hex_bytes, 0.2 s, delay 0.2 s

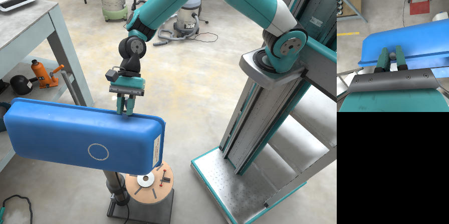R -116 525 419, -11 67 -73, -99 0 15, 18. Camera 1669, 2 78 62, 100 -3 0

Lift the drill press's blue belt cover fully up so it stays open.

9148059457FE7DA7FFFFF
